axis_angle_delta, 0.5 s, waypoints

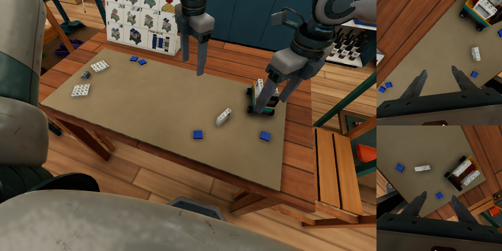R 492 -131 154, 0 -1 -100, 68 -74 1, 82. L 599 137 155, 0 -1 -100, -66 -75 0, 82. Base. Camera 123 19 514, 52 15 -84, 27 -96 0

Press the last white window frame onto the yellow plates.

right position: -0.1 11.2 -6.8; rotation: 0.03 0.00 1.00 17.7
left position: 1.8 17.9 -2.2; rotation: 0.01 0.00 -1.00 30.4
base: 0.0 0.0 0.0
